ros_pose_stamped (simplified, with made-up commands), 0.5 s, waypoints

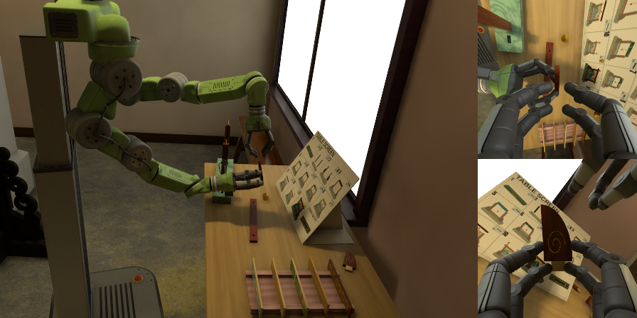R 577 -159 158, 95 -26 18, -31 -71 64, 35, tips 18 -25 146, 18 26 146, -18 17 145, -18 -16 144. L 577 -134 254, 12 -14 -98, 95 -26 15, 15, tips 18 17 145, 18 -14 144, -18 -14 144, -18 15 144. Base. Camera 37 -1317 842, 33 84 -43, 94 -32 8
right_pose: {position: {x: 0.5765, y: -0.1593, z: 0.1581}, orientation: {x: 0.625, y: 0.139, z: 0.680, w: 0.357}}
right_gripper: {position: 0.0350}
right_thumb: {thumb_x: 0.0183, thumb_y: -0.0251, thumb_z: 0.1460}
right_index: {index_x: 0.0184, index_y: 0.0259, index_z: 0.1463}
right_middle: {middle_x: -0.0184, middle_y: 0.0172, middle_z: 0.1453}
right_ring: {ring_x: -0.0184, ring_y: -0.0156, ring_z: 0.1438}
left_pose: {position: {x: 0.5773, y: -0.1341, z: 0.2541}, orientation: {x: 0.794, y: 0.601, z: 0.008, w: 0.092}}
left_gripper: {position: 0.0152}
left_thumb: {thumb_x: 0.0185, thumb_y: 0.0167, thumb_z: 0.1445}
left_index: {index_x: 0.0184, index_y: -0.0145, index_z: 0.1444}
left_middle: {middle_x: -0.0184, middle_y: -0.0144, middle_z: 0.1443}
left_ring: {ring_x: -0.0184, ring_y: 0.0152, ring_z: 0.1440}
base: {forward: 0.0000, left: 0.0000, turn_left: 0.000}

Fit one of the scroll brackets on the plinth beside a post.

right_pose: {position: {x: 0.5767, y: -0.1593, z: 0.1582}, orientation: {x: 0.625, y: 0.139, z: 0.680, w: 0.357}}
right_gripper: {position: 0.0204}
right_thumb: {thumb_x: 0.0183, thumb_y: -0.0094, thumb_z: 0.1404}
right_index: {index_x: 0.0184, index_y: 0.0054, index_z: 0.1401}
right_middle: {middle_x: -0.0184, middle_y: 0.0088, middle_z: 0.1428}
right_ring: {ring_x: -0.0184, ring_y: -0.0070, ring_z: 0.1401}
left_pose: {position: {x: 0.5820, y: -0.1401, z: 0.2097}, orientation: {x: 0.788, y: 0.608, z: 0.007, w: 0.095}}
left_gripper: {position: 0.0241}
left_thumb: {thumb_x: 0.0185, thumb_y: 0.0197, thumb_z: 0.1465}
left_index: {index_x: 0.0184, index_y: -0.0205, index_z: 0.1464}
left_middle: {middle_x: -0.0184, middle_y: -0.0203, middle_z: 0.1463}
left_ring: {ring_x: -0.0184, ring_y: 0.0202, ring_z: 0.1460}
base: {forward: 0.0000, left: -0.0001, turn_left: 0.000}
